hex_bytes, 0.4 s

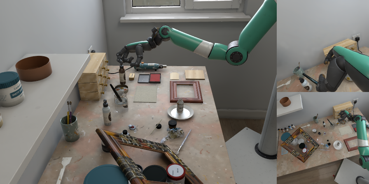R -87 599 1247, -41 61 -68, -86 0 52, 27, tips 25 25 134, 25 91 135, 8 55 93. Camera 834, -2 52 85, 100 4 0

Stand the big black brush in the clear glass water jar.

done
